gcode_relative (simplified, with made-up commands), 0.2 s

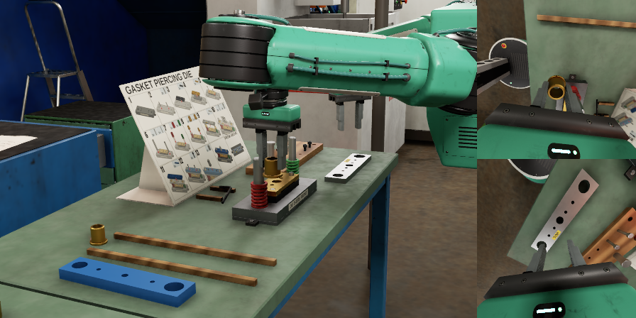R 444 -377 122, 0 0 -100, 71 71 0, 44. L 449 178 158, 0 0 -100, 99 -11 0, 33. Base. Camera -46 1349 513, 42 -87 -26, -90 -43 -3

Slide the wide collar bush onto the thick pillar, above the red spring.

T2 G91 G1 X23.2 Y-27.1 Z22.4 A0.0 B0.1 C-3.2 S23.4
